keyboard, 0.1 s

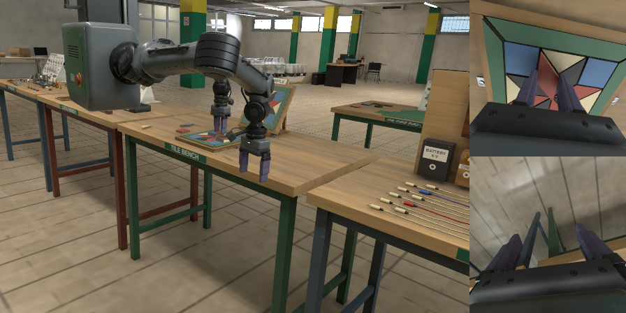R 78 405 1118, 0 100 0, -59 0 81, 94. L -54 414 1751, 1 100 0, 72 0 -70, 36. Base. Camera 460, 1 30 95, 100 -5 0

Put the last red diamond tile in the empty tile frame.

L> d1 f2 w1 q1 x36
